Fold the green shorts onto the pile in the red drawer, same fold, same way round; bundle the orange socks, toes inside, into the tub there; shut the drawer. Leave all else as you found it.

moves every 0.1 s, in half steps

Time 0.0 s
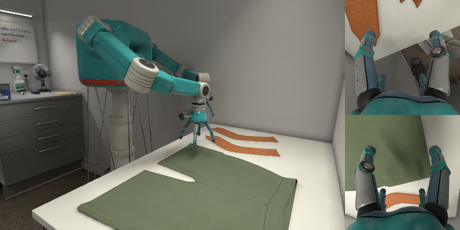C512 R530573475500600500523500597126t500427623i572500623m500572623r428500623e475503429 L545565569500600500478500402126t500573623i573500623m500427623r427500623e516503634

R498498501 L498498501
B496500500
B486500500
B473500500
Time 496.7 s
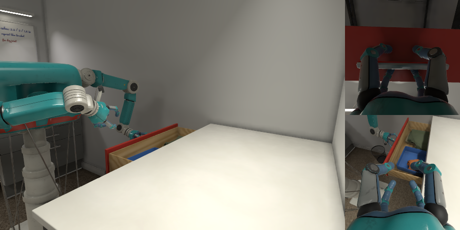C512 R439549459525550583558561446050t500468623i531500623m500531623r469500624e355534401 L461615574580531448519569570059t500537623i537500623m500464623r464500623e429529614

L564498458
L564498458
L566498460m500497502
L567498458
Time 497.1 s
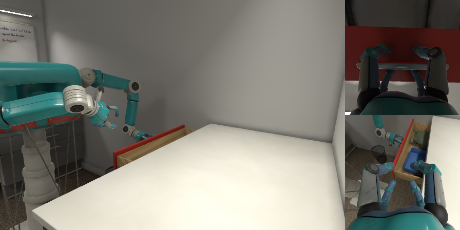C512 R439549460525550583558561446050t500468623i531500623m500531623r469500624e355534401 L473615566580530448519569570060t500537623i537500623m500463623r464500623e432529611

L566498457r499500501
L566498457e522504473
L563498459r500500499e524506469
L561498461m500498501r500500499
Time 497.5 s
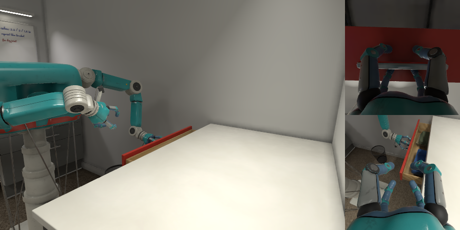C512 R439549460525550583558561446050t500468623i531500623m500531623r469500624e355535401 L486615557580530448519569570060t500537623i537500623m500463623r463500623e436530606

L560498462
L557498465
L551498467r500500501
L548498470
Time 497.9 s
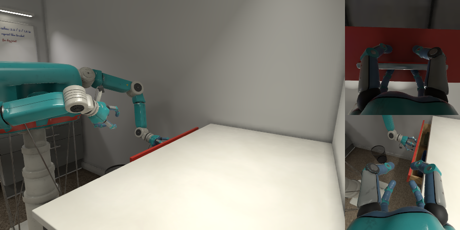C512 R439549459525550583558561446050t500468623i531500623m500531623r469500624e355535401 L497615551580530448519569570060t500537623i537500623m500463623r463500623e439532601

L545498472
L539498475503500500500
L536498477
L531498478m500499500
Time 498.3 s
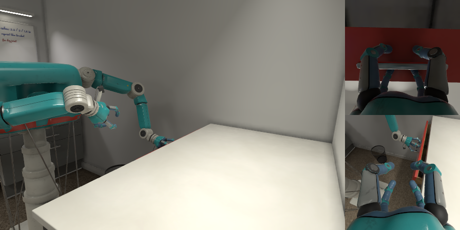C512 R439549459525550583558561446050t500468623i531500623m500531623r469500624e355535401 L504615546580531448520568570060t500537623i537500623m500463624r463500623e441534597

L527498482
L523498483
L520498486r500500499
L516498489
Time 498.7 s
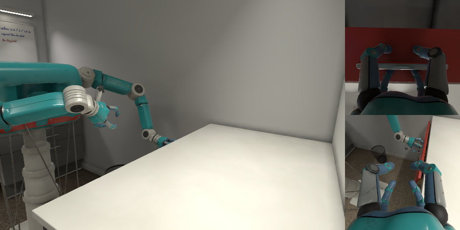C512 R439549459525550583558561446050t500468623i531500623m500531623r469500624e355535401 L509615543580531448520568570061t500537623i537500623m500463623r464500623e442535595

Lr499500500
L506498495r499500500
hold
hold
L507498496
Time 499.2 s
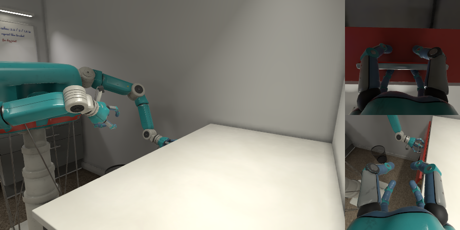C512 R439549459525550583558561446050t500468623i531500623m500531623r469500624e355535401 L510615542580531448520568570060t500537623i537500623m500463623r464500623e442536594

L510500494m500500501
L512500492500498500500r499500501
L515500493
L513498494501498502500e508498485
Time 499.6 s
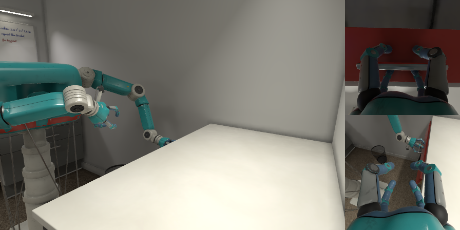C512 R439549459525550583558561446050t500468623i531500623m500531623r469500624e355535401 L511616541580530448520569570060t500537623i537500623m500463623r463500623e442537593

L512498492m500500501
L512498492
L513498494
L513498494m500501501
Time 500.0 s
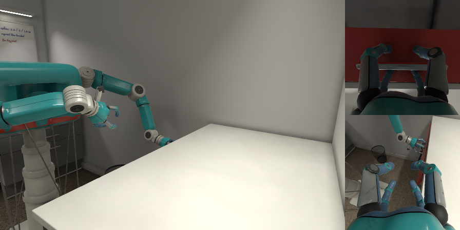C512 R439549459525550583558561446050t500468623i531500623m500531623r469500624e355534401 L513615540580531448519568570061t500537623i537500623m500462623r463500623e443536591

L512498492
L512498492
L512498492
L515498493
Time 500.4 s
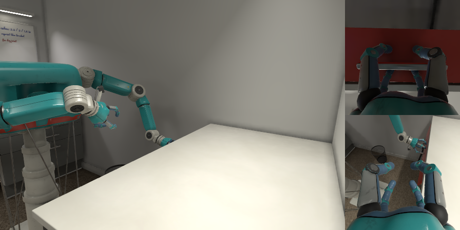C512 R439549459525550583558561446050t500468623i531500623m500531623r469500624e355535401 L514615539580531448519568570060t500537623i537500623m500463623r463500623e443537590

L515498493
L513498494
L516498491
L500500500500500500500m500501501
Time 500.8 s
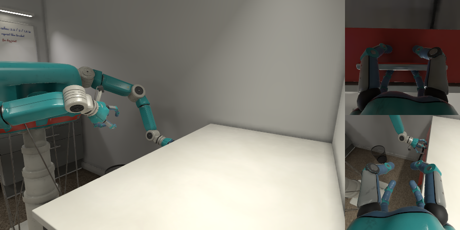C512 R438549460525550583558560446050t500468623i531500623m500531623r469500624e355534401 L515616539580531448520568570060t500537623i537500623m500463623r463500623e443537589

L500498500
hold
Lr501500500
Lm500499500
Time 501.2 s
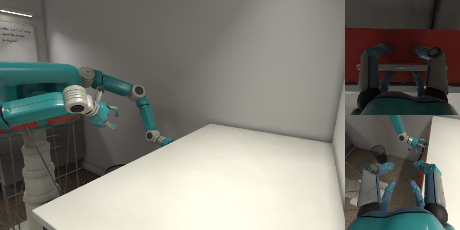C512 R439549459525550583558561446050t500468623i531500623m500531623r469500624e355535401 L515616539580531448520568570059t500537623i537500623m500464624r463500623e443537590

hold
Ri501500500r499500500 Lm500498499
Rt500497500i504500500m500504500r496500500 L498496501500498503500t500501500i501500500r500500499
Rt500499500i501500500m500501500r499500500 L495496504
Rt500493500i507500500m500507500r493500500 L487496509t500502500i502500500m500497500r498500500
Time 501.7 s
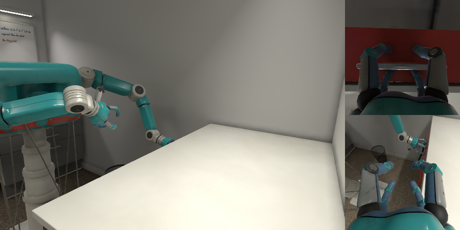C512 R439549459525550583558561446053t500467623i533500623m500533623r467500624e355534401 L514615539580531449518569570061t500537623i537500623m500463623r463500623e443537590

Rt500497500i502500500m500502500r498500500 L476498515t500501500i501500500m500499500r499500500
Rt500492500i509500500m500508500r492500500 L470496520t500503500i503500500m500497500r496500500
Rt500497500i503500500m500503500r497500500 L464496523t500501500i501500500m500499500r499500500
Rt500492500i509500500m500508500r491500500 L461494525t500505500i505500500m500495500r495500500
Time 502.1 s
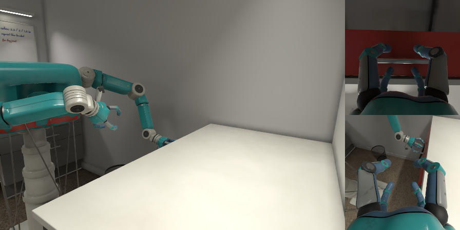C512 R439549459525550583558561446066t500460623i539500624m500539623r461500624e355534401 L508615544580532449518568571065t500539623i539500623m500461623r461500623e442535594

Rt500497500i503500500m500503500r497500500 L460494524t500501500i501500500m500499500r499500500
Rt500493500i508500500m500508500r492500500 L460492524501500502500t500508500i509500500m500491500r491500500
Rt500497500i503500500m500504500r497500500 L460492524503500503500t500503500i503500500m500497500r497500500
Rt500492500i509500500m500509500r491500500 L461490525501500504500t500508500i509500500m500491500r491500500
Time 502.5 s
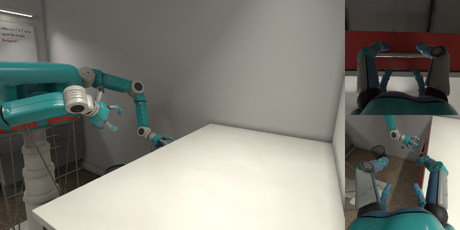C512 R439549459525550583558561446078t500454623i545500624m500545623r455500624e355534401 L499614549579534449517568571076t500545623i544500623m500455623r456500623e440531600

Rt500495500i503500500m500503500r497500500 L461488525501500504500t500505500i503500500m500497500r497500500e494476518
Rt500492500i509500500m500509500r491500500 L463486524503500503500t500508500i509500500m500491500r491500500
Rt500494500i504500500m500504500r496500500 L464486523503500503500t500508500i506500500m500495500r494500500
Rt500493500i509500500m500509500r491500500 L461486525503500503500t500507500i509500500m500491500r491500500
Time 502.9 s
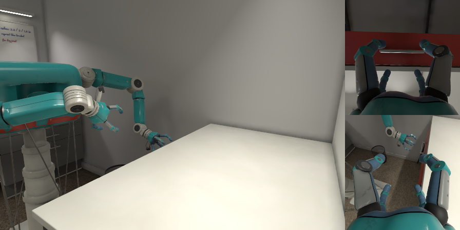C512 R439549459525550583558561446094t500445623i552500624m500553624r448500624e355534401 L491612554578537450515567573092t500554623i552500623m500448623r448500623e438526605

Rt500494500i505500500m500505500r495500500 L463482524503500503500t500509500i508500500m500492500r492500500
Rt500494499i508500499m500508499r492500499 L461480523501500504500t500505500i507500500m500492500r493500500
Rt500493500m500506500 L461480523501500504500t500511500i509500500m500491500r491500500
Ri507500500m500507500r493500500 L466482521t500504500i506500500m500494500r494500500
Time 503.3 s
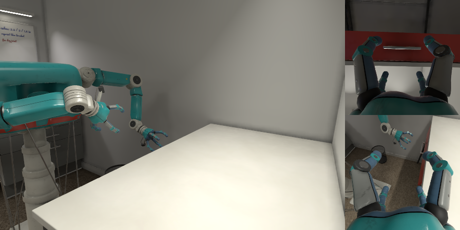C512 R439549459525550583558561446110t500437623i560500623m500561623r440500623e355534401 L483608559577540451513566574113t500564624i562500624m500438623r438500623e435520609

Rt500494500i507500500m500507500r493500500 L473482518501500502500t500508500i509500500m500492500r491500500
Ri506500500r494500500 L478486514t500502500i505500500m500495500r495500500
Rt500494501i509500500m500509500r491500500 L485490510501500502500t500507500i508500500m500492500r492500500
Rt500494500 L492494507
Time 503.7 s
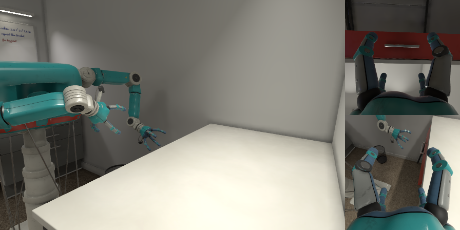C512 R439549459525550583558561446126t500431624i570500623m500570623r430500623e355534401 L479606562577541451512566574126t500570624i571500624m500429623r429500623e433517612

Rt500495500
Ri501500500m500501500r499500500 Li501500500
hold
hold
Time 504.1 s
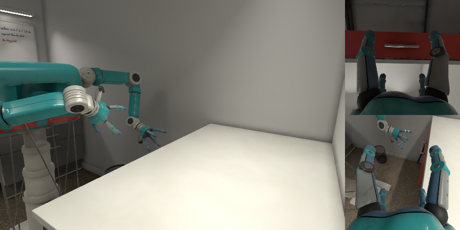C512 R439549459525550583558561446126t500427623i573500623m500573623r427500623e355534401 L479606562577541451512566574126t500573624i573500624m500427623r427500623e433516612

hold
hold
hold
hold
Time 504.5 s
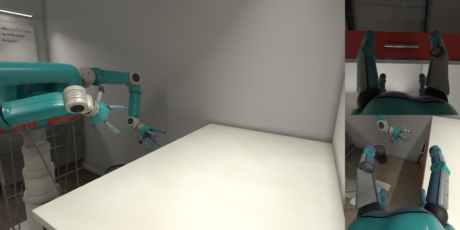C512 R439549459525550583558561446126t500427623i573500623m500573623r427500623e355534401 L479606562577541451512566574126t500573624i573500624m500427623r427500623e433516612

done
